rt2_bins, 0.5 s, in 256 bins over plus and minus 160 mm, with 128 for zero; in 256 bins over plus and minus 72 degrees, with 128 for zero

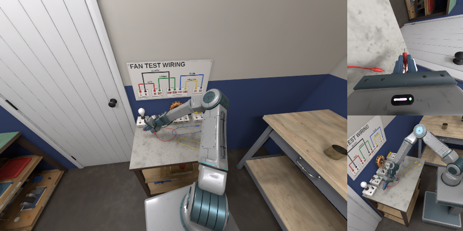R 633 175 98, 35 66 -66, 32 58 75, 11. Base. Head -16 42. Camera 4 127 771, 72 -20 -67, -27 -96 0

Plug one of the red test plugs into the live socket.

0 164 153 125 58 86 171 255 128 128 128 128 128
